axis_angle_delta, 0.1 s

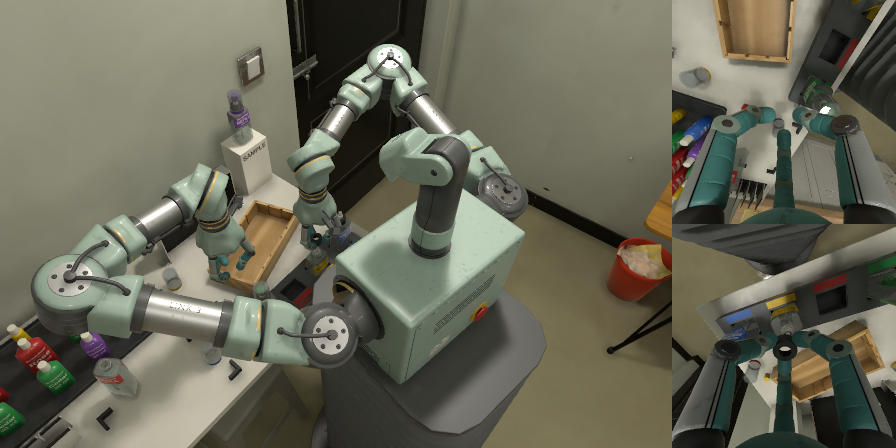R 330 9 1043, -1 0 -100, 63 78 -1, 22, tips 0 -17 147, 17 9 147, -18 11 146. L 362 220 1088, 0 -1 -100, -47 -88 1, 24, tips 0 20 147, 17 -10 146, -17 -10 146. Base. Camera -264 428 1958, 50 -40 -77, -64 -77 -2

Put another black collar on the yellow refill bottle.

right position: -0.1 0.3 -0.5; rotation: 0.22 0.35 0.91 2.7; gripper: 0.7; thumb: 0.0 0.9 -0.4; index: -1.3 -0.9 -0.6; middle: 1.1 -0.6 -0.5
left position: 0.0 0.0 0.0; gripper: 2.4; thumb: 0.0 0.0 0.0; index: 0.1 0.0 0.0; middle: -0.1 0.0 0.0
base: 0.0 0.0 0.0
